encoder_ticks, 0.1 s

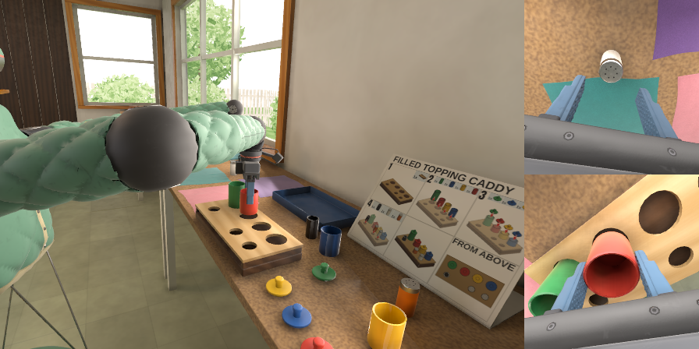R joints 107 18 -100 94 -75 84 -107, 765 91 895, 0 0 -100, 0 -100 0, 57. L joints 99 75 -89 87 92 -100 11, 739 699 909, 0 0 -100, 0 -100 0, 65. Torso joints 456. Base. Camera 676 -787 1235, 14 95 -29, 99 -13 5
3260,2258,910,3112,1195,3007,830,57,3179,2906,1039,3036,3089,909,2179,65,456,0,0,2048

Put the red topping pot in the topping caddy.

3258,2259,909,3114,1192,3005,832,48,3179,2906,1039,3036,3090,910,2178,65,456,0,0,2048
